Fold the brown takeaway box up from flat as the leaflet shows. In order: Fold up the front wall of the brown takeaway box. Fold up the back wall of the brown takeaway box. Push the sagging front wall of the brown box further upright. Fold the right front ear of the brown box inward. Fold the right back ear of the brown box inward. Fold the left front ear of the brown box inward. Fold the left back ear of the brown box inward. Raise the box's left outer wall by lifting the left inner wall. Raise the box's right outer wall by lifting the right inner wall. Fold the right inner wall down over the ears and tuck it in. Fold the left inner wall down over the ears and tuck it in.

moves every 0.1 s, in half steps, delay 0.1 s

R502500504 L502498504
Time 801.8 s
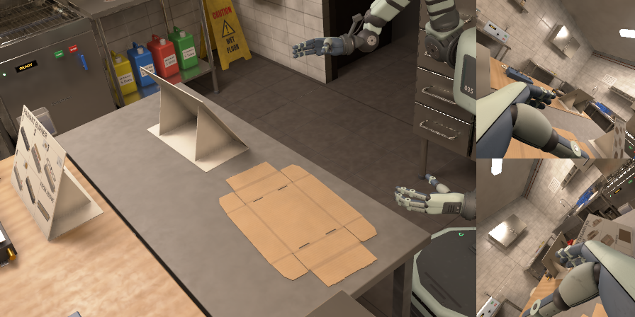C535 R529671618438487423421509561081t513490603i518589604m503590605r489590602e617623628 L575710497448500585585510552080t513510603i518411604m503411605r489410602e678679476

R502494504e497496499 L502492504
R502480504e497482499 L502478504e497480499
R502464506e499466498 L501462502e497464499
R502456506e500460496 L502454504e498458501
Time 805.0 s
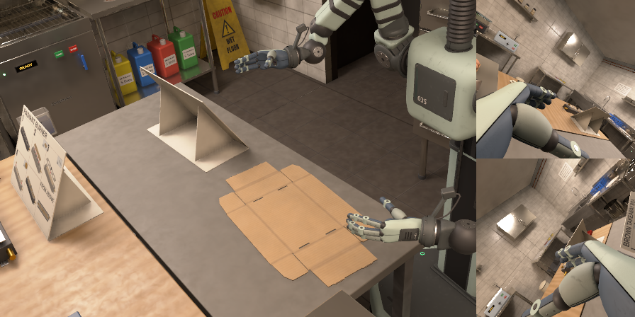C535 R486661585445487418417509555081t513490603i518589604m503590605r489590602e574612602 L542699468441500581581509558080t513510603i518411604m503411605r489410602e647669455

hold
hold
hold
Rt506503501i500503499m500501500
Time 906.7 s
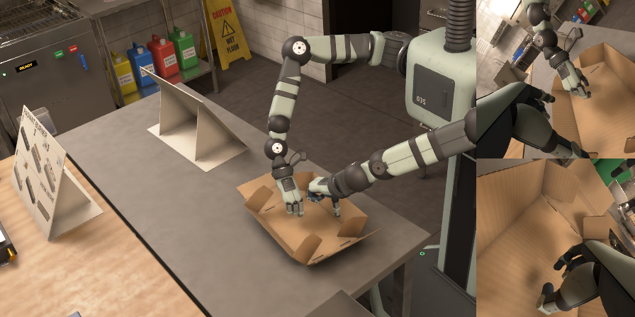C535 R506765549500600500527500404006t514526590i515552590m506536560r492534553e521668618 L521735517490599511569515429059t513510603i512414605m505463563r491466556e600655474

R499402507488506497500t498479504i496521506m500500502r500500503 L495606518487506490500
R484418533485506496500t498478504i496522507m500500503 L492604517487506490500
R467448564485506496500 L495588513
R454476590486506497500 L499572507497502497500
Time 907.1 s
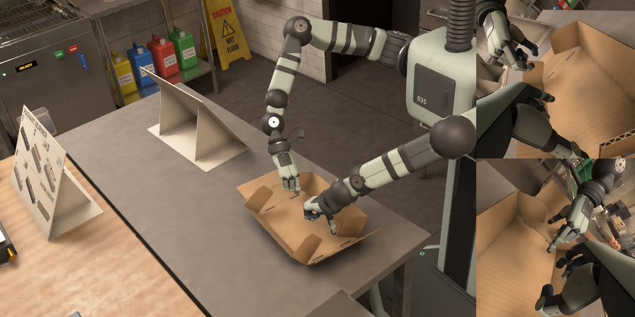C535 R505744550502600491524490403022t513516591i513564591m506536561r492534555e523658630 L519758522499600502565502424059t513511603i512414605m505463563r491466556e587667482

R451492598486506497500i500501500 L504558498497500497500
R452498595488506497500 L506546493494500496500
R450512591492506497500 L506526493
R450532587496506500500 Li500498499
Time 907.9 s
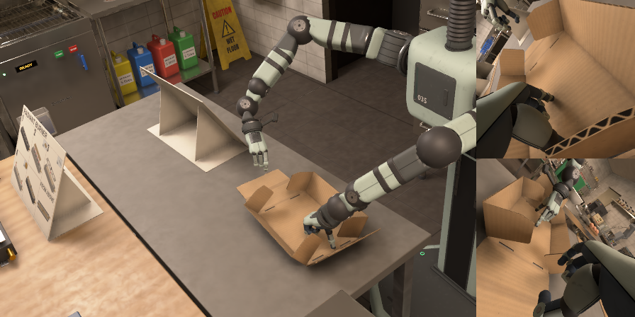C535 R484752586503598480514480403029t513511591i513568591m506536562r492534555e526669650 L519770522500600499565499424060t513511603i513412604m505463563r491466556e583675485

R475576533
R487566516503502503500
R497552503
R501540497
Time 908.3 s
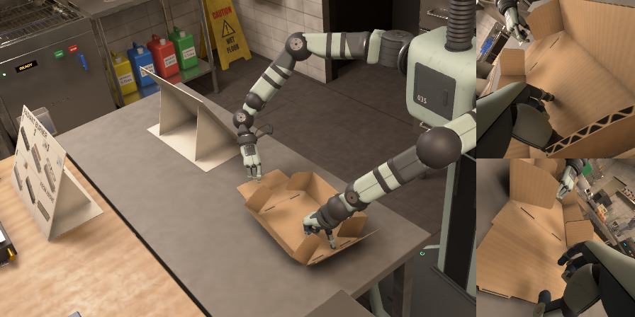C535 R478768593502599484511484402029t513511591i513568591m506536562r492534555e523681646 L519770522500600499565499424061t513511603i513412604m505463563r491466556e583675485

R501522497
hold
Rt500498501 Li500498499
hold
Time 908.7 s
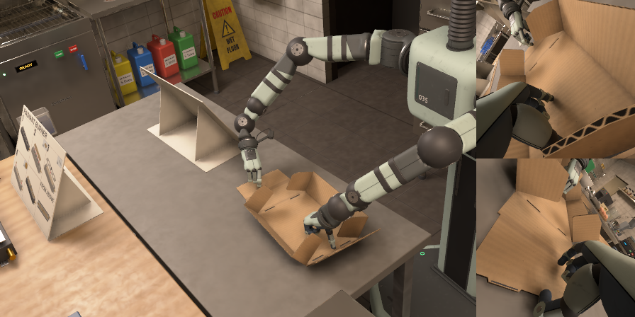C535 R478771593500599485511485402028t513512590i513568591m506536562r492534555e523684645 L519770522500600499565499424060t512511603i512412604m505463563r491466556e583675485

R504514498
R504488500498502496500
R502462504t499498501 Lt501499500i501498499
R499472513497506499500t500499500
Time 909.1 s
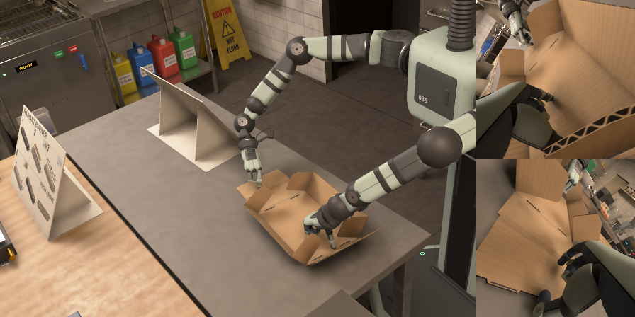C535 R478771593501599486510486402029t513511591i513568591m506536562r492534555e523682645 L519770522500600499565499424061t513511603i513411604m505463563r491466556e583675485

R501504523500508500500
R501528517500506500500t500501499
R500532504
R501522497 Li499498499
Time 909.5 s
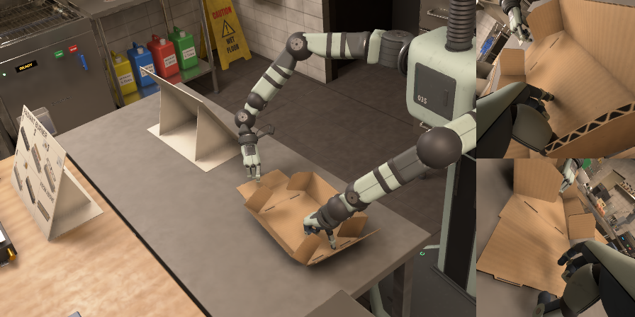C535 R478770597501599485506485401030t513510591i513568591m506536562r492534555e524681648 L519770522500600499565499424061t513511603i513411604m505463563r491466556e583675485

hold
Lt499499500
hold
Rt501499500 Li500498499
Lt500498500
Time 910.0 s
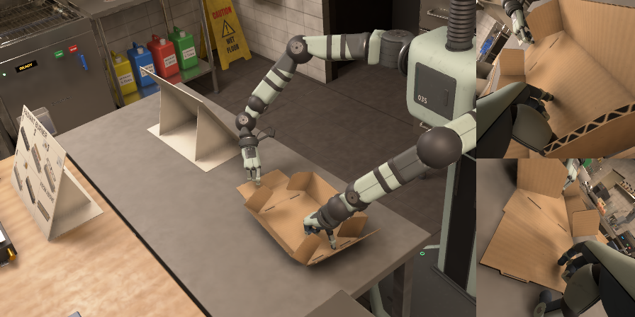C535 R478772597500599485506485401028t512511590i513568591m506536562r492534555e524683648 L519770522501600499565499424061t513511603i513411604m505463563r491466556e583675485

Rt501498501 Li500498498
Lt500497500i500498498
Lt500496500i500498498
Lt500495501i500497498
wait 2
R504508489497498499500t500499500
R508508479495496498500
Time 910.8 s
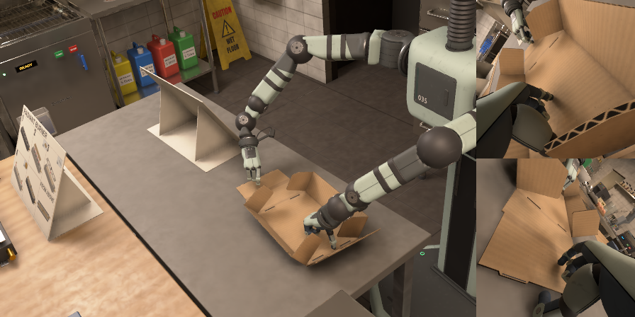C535 R478772596500599485506485401029t513510591i513568591m506536562r492534555e524683647 L519770522501600498565498424061t513510602i513410603m505463563r491466556e583675485

R512508473492496497500 Lt500496501i500498498
R512508477490498498500t501499500 Li500498498
R511504480t502501500 Li500497498
R510500483 Li500497498
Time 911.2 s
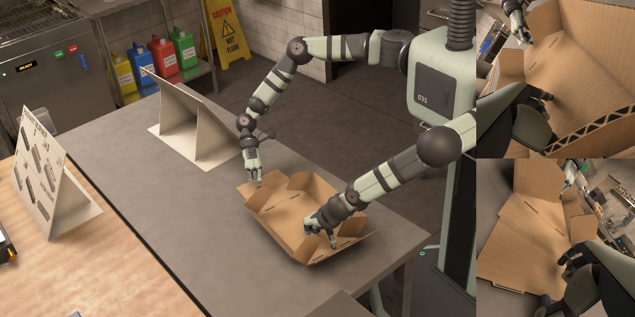C535 R479771594501598480507480402033t511507591i513568591m506536562r492534555e524684647 L519770522501600498565498424060t513510603i513410603m505463563r491466556e583675485

R509492485495498498500t504504499e503502507 Li500496498
R509486485t505505499e506502515
R507480486491500499500t505506498e504498514
R509480485488500498500t505507497e502500510 Li500495497
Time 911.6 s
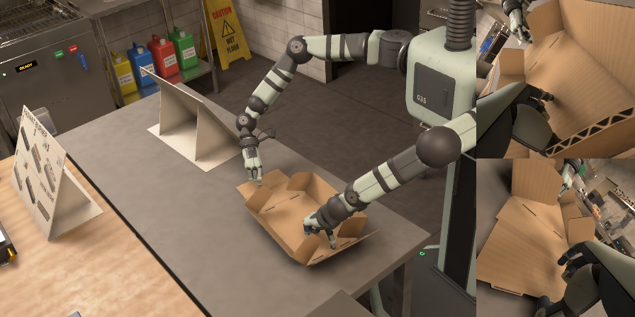C535 R479769593501597478507478403033t511506592i513568591m506536562r492534555e525683650 L519770522501600498565498424060t513510603i513411604m505463563r491466556e584675485

R508486488t505508497e501502506
R507492486 Li500494497
Rt505507497
Li501493496
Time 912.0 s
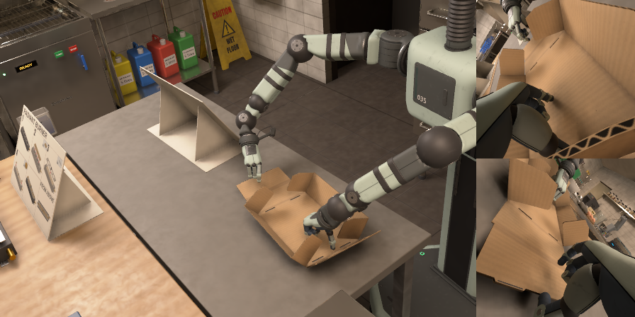C535 R479767593502597475507475403030t512510591i513568591m506536562r492534555e525683651 L519770522501600498565498424059t512509603i512412604m505463563r491466556e584675485

Rt505506496 Li501492496
R508496483496498500500
R509492485491498499500 Lt502497501i502491496
R509488485486500497500
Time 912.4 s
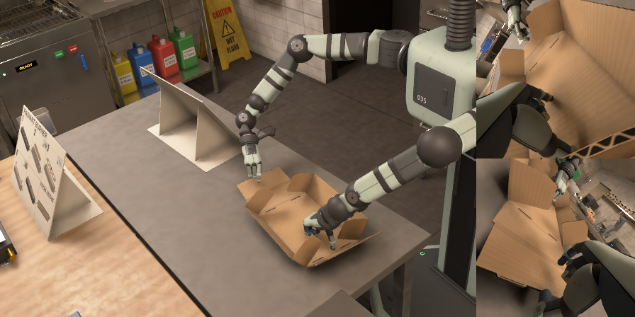C535 R479767593501596474508474404027t513512590i513568591m506536562r492534555e525684651 L519770521501600498565498424059t512509603i512411604m505463563r491466556e584675485

R510484483484500498500 Li502491496
R512480477484500498500t504502498 Lt502497500
R515478474481498497500 Li503491495
R519476468479498496500t503501498 Lt503497500i503490495
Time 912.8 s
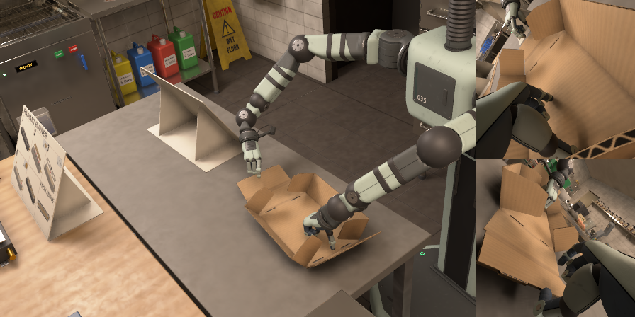C535 R479763592502593464507464407026t514513590i513568591m506536562r492534555e526685654 L519770521501600498565498424060t512510603i512410603m505463563r491466556e584675485

R523470462478500499500t503500499 Lt502496501
R528458449481500497500
R534444437488500497500t502498499 Lt502496501
R538434427 Li503494496
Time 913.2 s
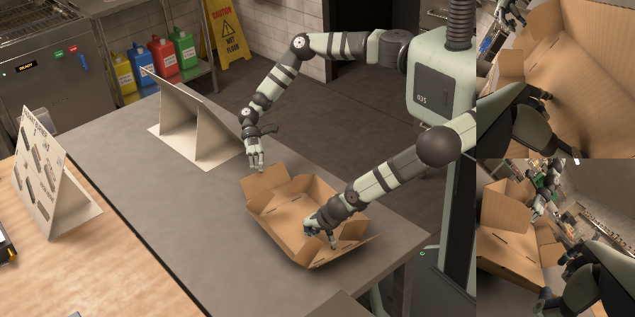C535 R483754585504588452507452413026t515514589i513568591m506536562r492534555e528685657 L519770521501600498565498424062t513510602i512408602m505463563r491466556e583675485

R537426423500500500500t499497500 Li503495497
R539434420504500500500t497497501e499454492
R544452411507500501500e492462477 Li502496498
R547472408510500502500e485468461 Li502497498
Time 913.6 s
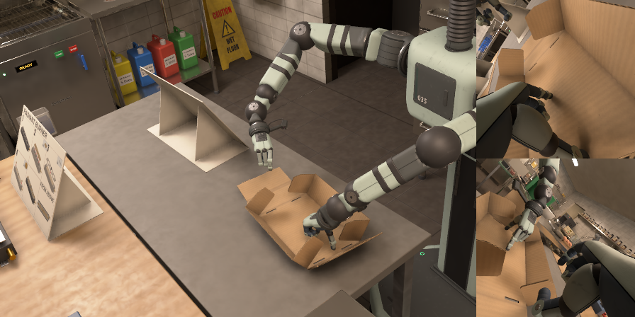C535 R491741568504588453507453412028t515512590i513568591m506536562r492534555e528675657 L519770521501600497565497424061t514509603i513407602m505463563r491466556e583675485

R543490414512500502500t499499500e480478450 Lt501496501
R532502434509500501500 Li502497498
R516502467504500500500 Li501498498
Lt500496501
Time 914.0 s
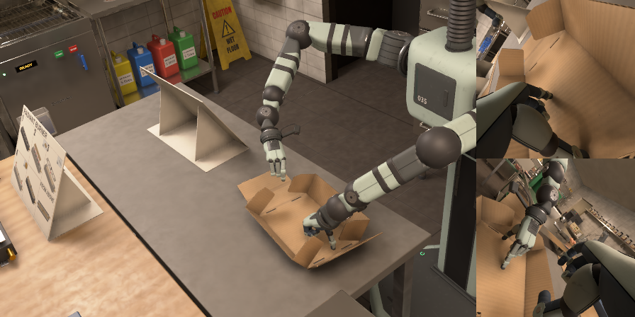C535 R499739553503591459507459409029t513511591i513568591m506536562r492534555e525670648 L519770521501600498565497424061t514509603i513408602m505463563r491466556e583675485

Li501498499
hold
Li501498499
hold
Li501498499
Lt500496501i502499499
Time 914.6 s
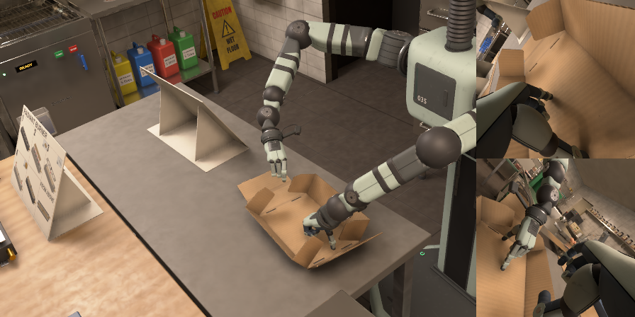C535 R499739553503591459507459409029t513511591i513568591m506536562r492534555e525670648 L519770522501600498565498424061t513510603i513409603m505463563r491466556e583675485

Li502499499
Li502499499
Li502499499
Li502499499
Li502499499
Li502499499
Li502499499
Li502499499
Li502499499
Li502499499
Li502499499
Li502499499
Li502499499
Li502499499
Li502499499
Lt499496500i502499499
Li502499499
Li502499499
Lt499495501
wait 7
Li503500499
hold
hold
hold
R483502531504498500500
R467504564506496499500
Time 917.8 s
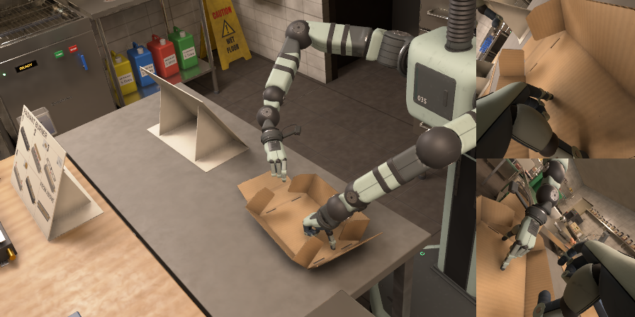C535 R499739553503591460507460409029t513511591i513568591m506536562r492534555e525670648 L519770522501600498565498424061t513510602i513409603m505463563r491466556e583675485

R455510587509496501500
R453520594511496500500 Li502500499
R455534591512498502500
R455548587512500502500
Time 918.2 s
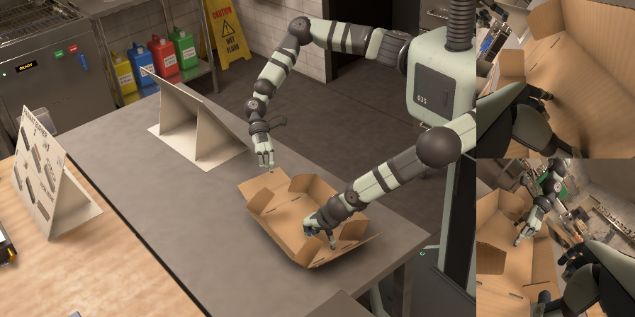C535 R489742572504594466510466407029t513511591i513568591m506536562r492534555e527669653 L519770522501600498565498424061t513510602i513409603m505463563r491466556e583675485

R457558582512500502500
R459564577512498502500
R466570563511500500500
R476572545509500501500
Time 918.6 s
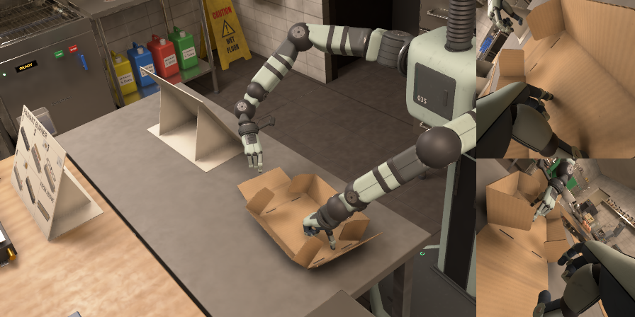C535 R479757590503597474511474404029t513511591i513568591m506536562r492534555e526677652 L519770522501600498565498424061t513510602i513409603m505463563r491466556e583675485

R488572523507500501500 Li501500499
R499566503
R511542480
R518514466496500502500
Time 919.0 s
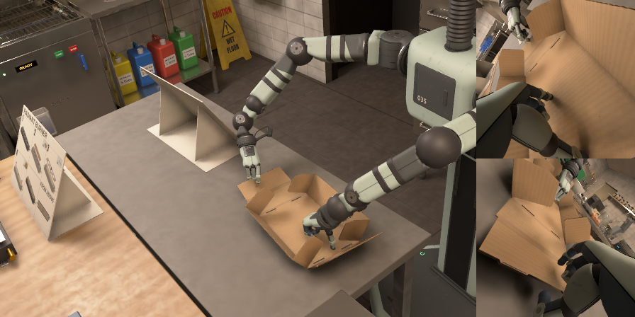C535 R478770593503597477511477403029t513511591i513568591m506536562r492534555e524684648 L519770522501600498565498424061t513510602i513409603m505463563r491466556e583675485

R518492466489500500500
R516480476484500498500
R514466481477500497500
R513454479471500497500 Li502499499
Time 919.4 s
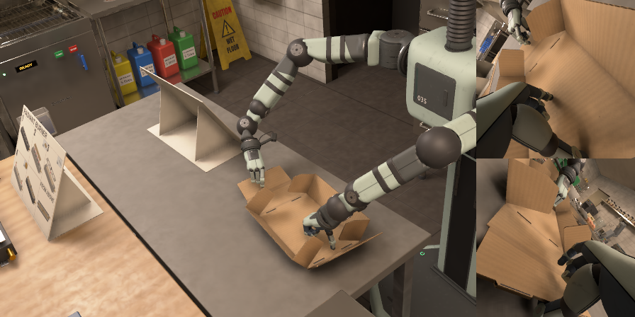C535 R481767586503595469511469406030t513510591i513568591m506536562r492534555e524686649 L519770522501600498565498424061t513510602i512409603m505463563r491466556e583675485

R517444473472500497500 Li502499499
R521438467477500497500e510492528 Lt500496501i502499499
R524428455484500498500e508476523
R529426446t500501500e506464515
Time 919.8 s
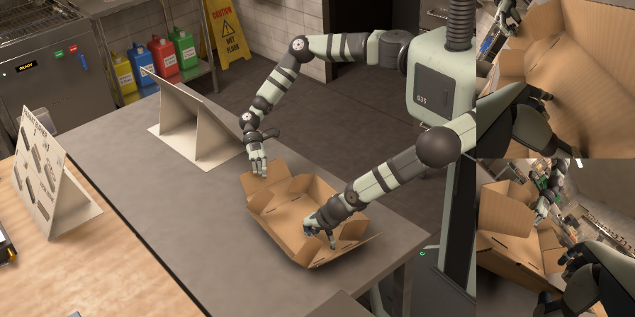C535 R485755580505588452510452413030t513510591i513568591m506536562r492534555e527686654 L519770522501600498565498424061t513510602i512409603m505463563r491466556e583675485

R536428432500500500500
R543436418504500500500
R548454405509500501500
R550476400511500500500t502503499 Li503499499
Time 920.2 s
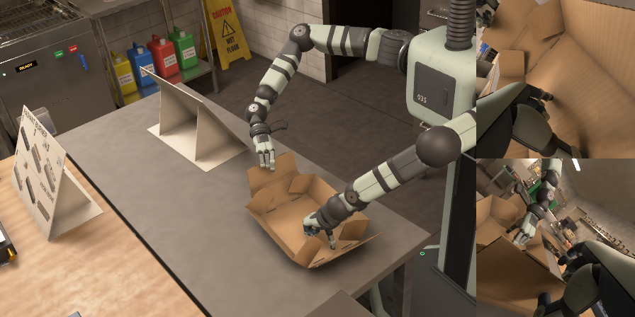C535 R493740566505588453510453413031t512509591i513568591m506536562r492535556e528677656 L519770522501600498565498424061t512510603i512410603m505463563r491466556e583675485

R547494408511502500500r500499499 Li503498499
R538504422509502501500t502504498r500499499
R524506455
hold
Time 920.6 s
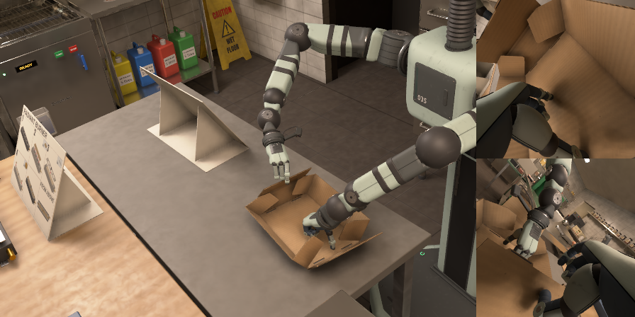C535 R502739548504591460510459409028t513512590i513568591m506536562r492534555e524671646 L519770522501600498565498424060t513509603i513409603m505463563r491466556e583675485

hold
Rt500499500
R502500499
hold
Rt500498500r500500501
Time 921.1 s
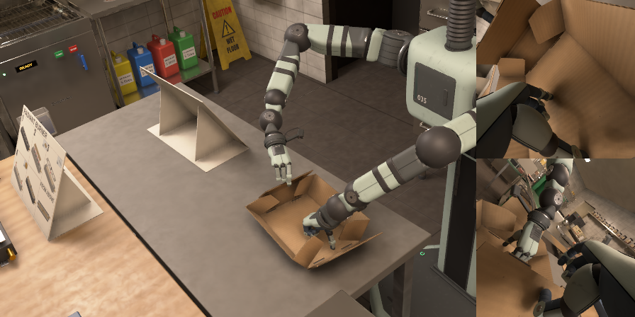C535 R502739548504591459510459409028t513512590i513568591m506536562r492534555e523671644 L519770522501600498565498424060t513509603i513409603m505463563r491466556e583675485

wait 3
Rt500499500 Li502499499
Li502499499
Rt500499500 Li502499499
Li502499499
Li502499499
Li502499499
Li502499499
Li502499499
Li502499499
Rt499499500 Li501499499
hold
Li502498499
hold
Rt500501500
hold
hold
Rt501501500
hold
hold
Lt500497500
Lt500501501i500502501
hold
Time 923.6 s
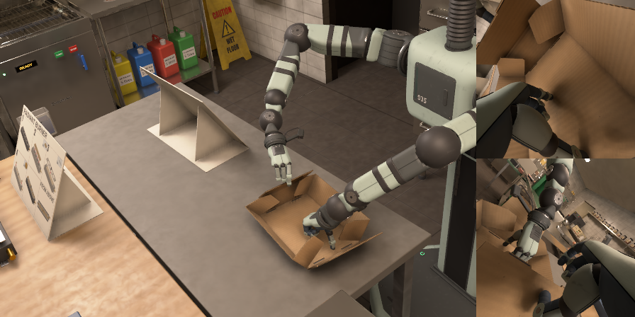C535 R502739548504591459510459409029t513511591i513568591m506536562r492534556e523671645 L519770522501600498565498424060t513509603i513409603m505463563r491466556e583675485

Li502502501m499499511r500501505
Lm498486531r500499522
Lm498466540r498476543
Rt500500499 Lm499455531r498453542
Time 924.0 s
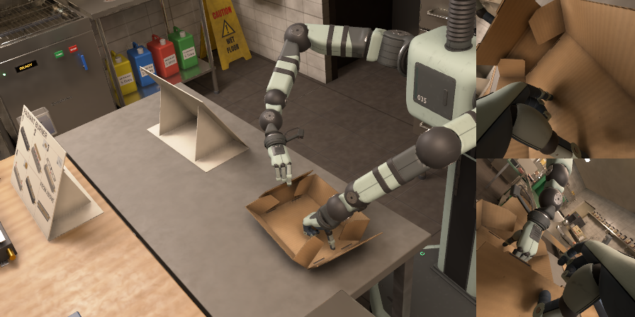C535 R502739548504591459510459409029t513511591i513568591m506536562r492534556e523671645 L519770522500600498565499424062t512511603i512410603m504463575r492468562e583675485

Lm500462514r497452526
Li503501501m500474505r500466506
Li503501501m500472502r500478500
Rt500499500 Lm500472499r501483498
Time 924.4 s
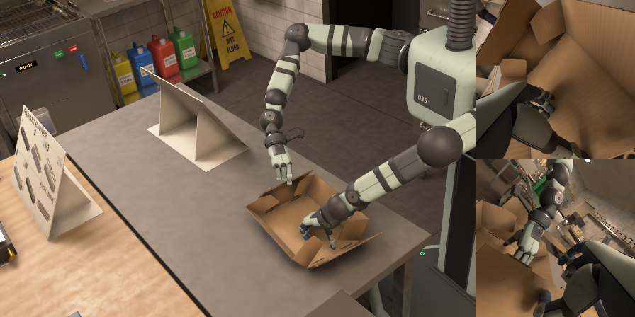C535 R502739548504591459510459409029t513511590i513568591m506536562r492534556e523671644 L519769522500600498565499424078t513510603i515411604m504429604r489427604e584674485

R496500502 Li502500500m500470498r500489497
R485492522502500499500 Lm500467497r500495499
R474480546504500500500 Lm500470497
R465466565504500500500 Lm499474496r500501500
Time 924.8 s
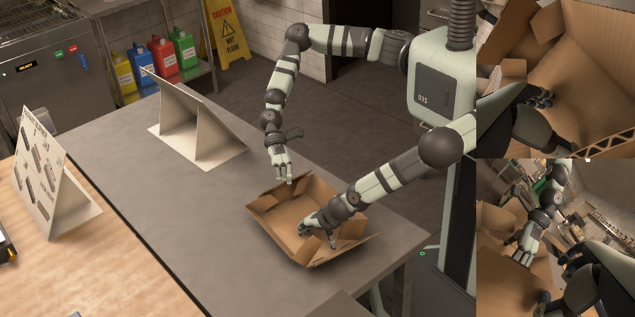C535 R502739549505592460510460409029t513510591i513568591m506536562r492534556e524671645 L519769521499600499565500424080t513510603i517411604m504416603r489409602e584675485

R462458573506502499500e521482543 L506514504m499487497r500501500
R470456572506506499500 L504484505498494496500m500508503
R480458570504512500500 L501448508502486499500i501501500m500516505
R492478573498522501500 L497408508504480505500m500517505e524446481
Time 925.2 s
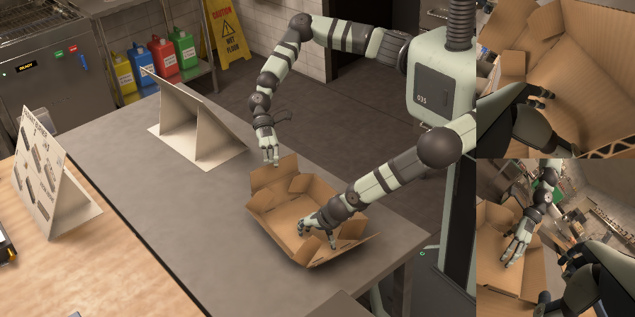C535 R494731564503593464508463407030t513510591i513568591m506536562r492534556e529667655 L519769522501600499566499425080t512511603i517410604m503393600r490410602e584674485

R500498576494530502500 L496392506506476508500
R506512574494530501500 L492416497505470507500i500499500m500505501
R503512562494526501500 L484452487502464506500
R501510537497516499500 L476480480502462506500
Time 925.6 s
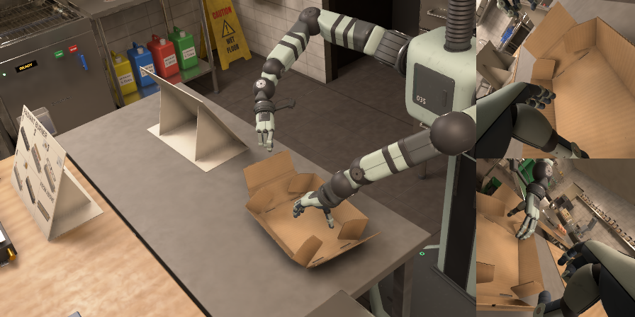C535 R492730581495592461489460409030t513510591i513568591m506536562r492534556e541672674 L517749523496600503580505441080t513510603i518411604m503410605r490410602e590662480

R499504513 L474492476502462506500
L476500474502462504500
L476500475500462504500
L477496477500462504500
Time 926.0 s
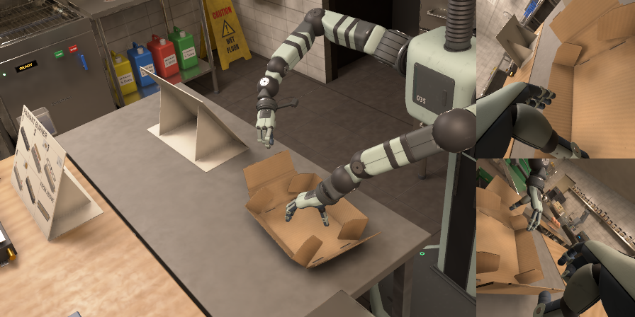C535 R491731584493592460484460410030t513510591i513568591m506536562r492534556e542673675 L511748519492600502592508462080t513510603i518410604m503410605r490410602e590662480

R504498500 L478496479500462504500
L477498477500462504500
L477498477500462504500
L476498475502462506500e482518514
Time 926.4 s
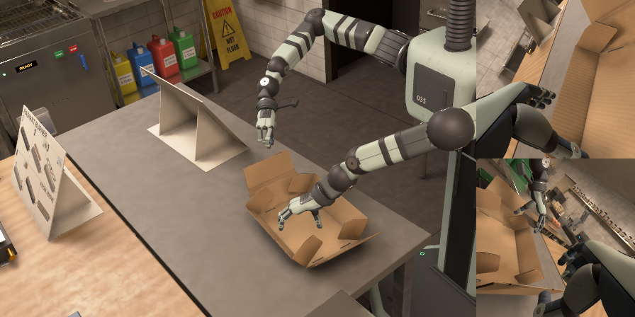C535 R492731584493591460485460410030t513510591i513568591m506536562r492534556e542673675 L506747514489599500599511489080t513510603i518410604m503410605r490410602e588662483

L477498477502462506500
L478504475500462504500
L480512478499462503500
L487540484500468500500
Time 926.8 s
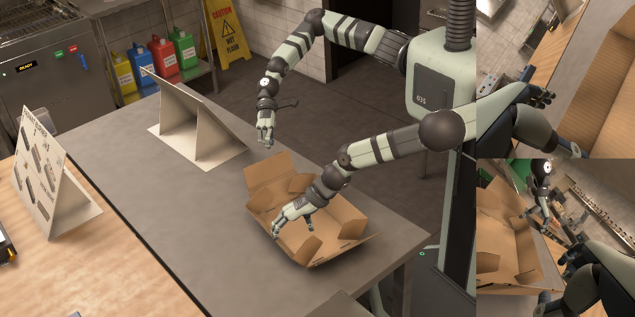C535 R492731584493592460485460410030t513510591i513568591m506536562r492534556e542673675 L500747509486599497598514517080t513510603i518410604m503410605r490410602e584665487

L495568489501476497500
L502580490501484497500
L503574492502488499500
L503560497500494500500
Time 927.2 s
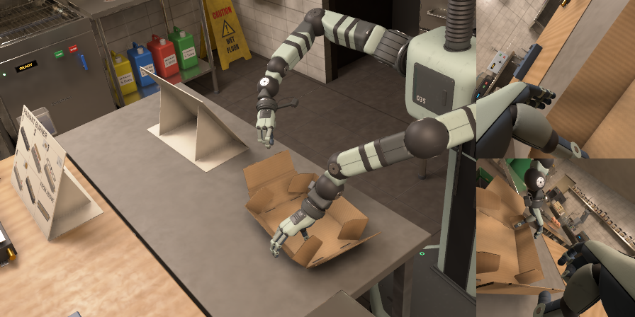C535 R491731584493592460485460410030t513510591i513568591m506536562r492534556e542673675 L498760506488599495593513535080t513510603i518410604m503410605r490410602e579674492

L504548500499498503500
L504528500
hold
hold
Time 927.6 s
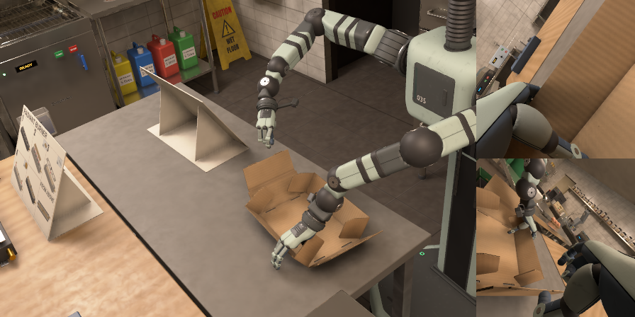C535 R492730584493591460485460410030t513510591i513568591m506536562r492534556e542673675 L498768505487599495591514538080t512512603i518410604m503410605r490410602e578680494

hold
Lt501498501
Rt500500502i500501503m500500502 Lt501497501
Rt502496507i500507509m499502513r500499506
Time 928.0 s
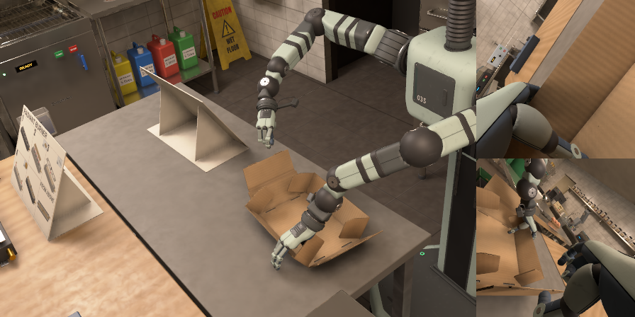C535 R492731584493592460485460410030t513510591i513568591m506536562r492534556e542673675 L498768505488599496591513538080t512512603i518410604m503410605r490410602e577680494

Rt502489512i502515513m498514531r499504527 Lt502496501
Rt500482511i503515510m498540540r498530544
Rt499484506i504511504m499550530r497555539
Rt500490502i503504501m500537514r499553521 Lt502495502
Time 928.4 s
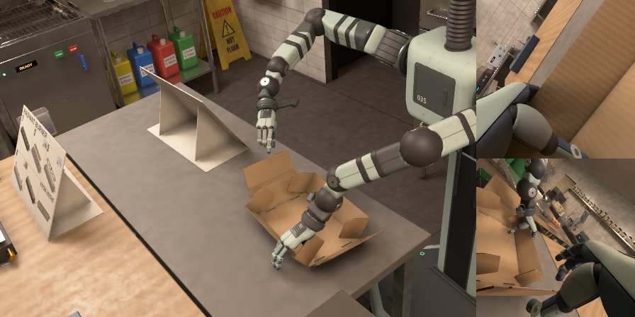C535 R492731584493591460485460410062t514497603i515585604m503557600r490545592e542673675 L498768505488599496592512538080t512512602i518410604m503410605r490410602e577680494

Rt499495500i502504500m500520501r500529504
Rm500508500r501512498
hold
Rm500503500r500504499
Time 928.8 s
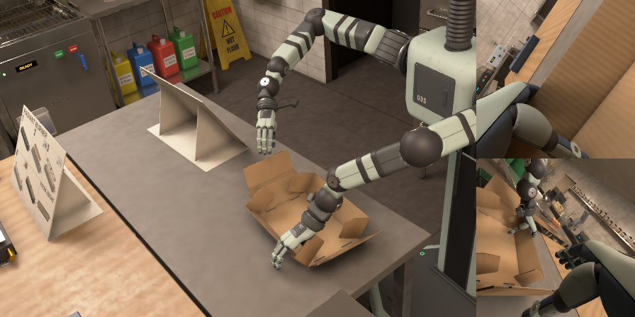C535 R492731584493591460485460410081t513490603i517588605m503588606r490587603e542673675 L498768505488599496592512538080t512512603i518410604m503410605r490410602e577680494

Lt502495502
hold
hold
Lt502495502
hold
hold
Lt503494502
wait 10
Lt503493502
hold
hold
hold
hold
